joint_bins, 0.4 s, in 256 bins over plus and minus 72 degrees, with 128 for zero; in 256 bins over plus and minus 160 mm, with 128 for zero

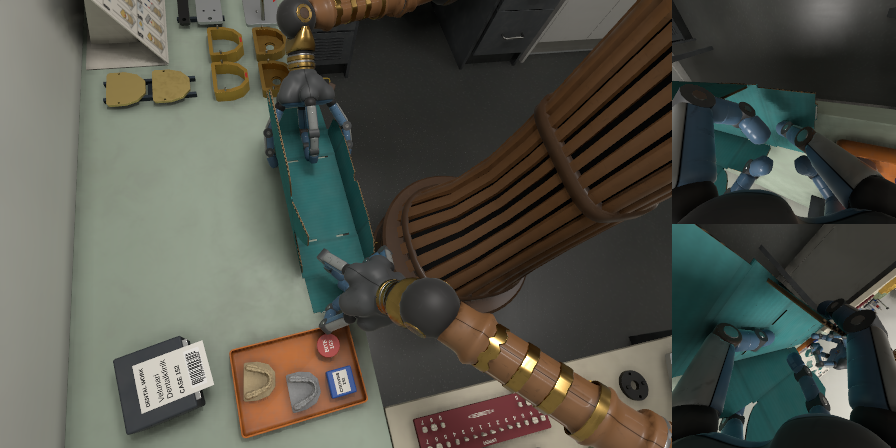R joints 65 31 -83 94 81 -78 -72, 608 -77 882, -1 80 -60, -1 60 80, 33, tips 0 -32 178, 80 -6 184, 0 20 179, -86 -2 182. L joints 71 68 -116 112 65 -51 -2, 594 226 857, 22 -38 -90, -61 67 -43, 12, tips 0 -3 177, 35 0 132, 0 -34 132, -34 0 132. Torso joints 440. Base. Camera 744 397 1624, -19 -37 -91, -97 20 12

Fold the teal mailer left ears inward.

128 128 128 128 128 128 128 43 128 135 127 128 129 128 128 128 128 120 132 125 128 128 128 128 128 128 128 30 128 130 129 128 128 128 128 128 128 128 128 128 128 128 128 128
